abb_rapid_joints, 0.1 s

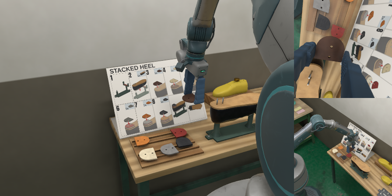R joints 40 51 83 8 35 63, 572 -429 989, 20 -6 -98, 93 -31 21, 63. Torso joints 314. Camera 25 214 1345, 71 -57 -41, -63 -77 -4
MoveAbsJ [40.0,51.1,82.5,7.6,35.4,62.7], vmax, fine, tool0;
g_MoveTo 63.4;
Set_torso [314.3];

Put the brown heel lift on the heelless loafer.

MoveAbsJ [45.2,50.9,79.6,8.3,39.0,57.7], vmax, fine, tool0;
g_MoveTo 59.0;
